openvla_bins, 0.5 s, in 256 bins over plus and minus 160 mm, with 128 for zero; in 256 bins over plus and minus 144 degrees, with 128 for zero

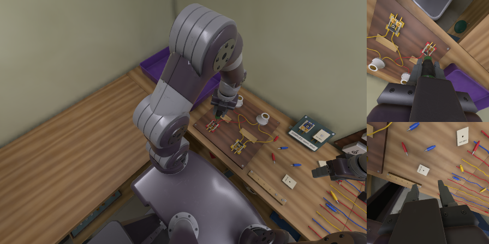R 518 194 550, 1 48 88, 99 14 -9, 52. L 163 -44 683, 0 48 88, -95 -28 16, 30. Base. Camera 749, 0 -48 -88

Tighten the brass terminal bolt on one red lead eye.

128 128 128 128 128 128 140 128 122 117 128 125 123 56 128 128 128
